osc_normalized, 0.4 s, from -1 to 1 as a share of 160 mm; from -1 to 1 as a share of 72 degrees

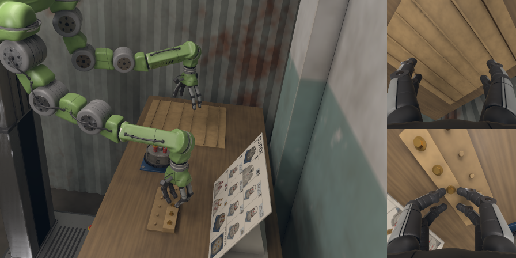R 626 -286 31, 0 0 -100, -86 50 0, 20, tips 18 -18 146, 18 18 147, -18 17 147, -18 -18 147. L 593 341 122, 0 0 -100, -71 71 0, 126, tips 18 76 146, 18 -76 146, -18 -71 147, -18 72 147. Base. Camera 716 -1354 975, -4 86 -51, 99 9 8

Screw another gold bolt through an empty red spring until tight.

[0.000, 0.000, 0.000, 0.000, 0.000, 0.000, 0.87, 0.000, 0.036, 0.000, 0.000, -0.045, -0.001, 0.000, -0.045, 0.000, 0.000, 0.052, 0.000, 0.000, 0.000, 0.000, 0.000, 0.000, 0.000, -1.00, 0.000, 0.000, 0.000, 0.000, 0.000, 0.000, 0.000, 0.000, 0.000, 0.000, 0.000, 0.000, 0.000, 0.000, 0.000]
